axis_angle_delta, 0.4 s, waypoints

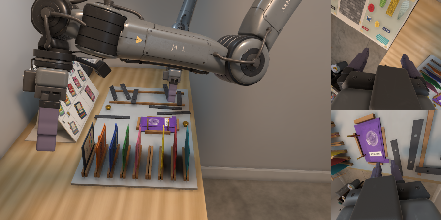R 107 -265 905, 25 32 -92, -37 -84 -39, 29. L 635 266 1177, 25 28 -93, -12 -94 -31, 94. Base. Camera 657 779 1496, -39 -78 -48, -90 43 4

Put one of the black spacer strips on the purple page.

right position: -1.9 -0.4 -1.9; rotation: -0.79 0.56 0.26 23.7
left position: 0.0 0.0 0.0
base: 0.0 0.0 0.0
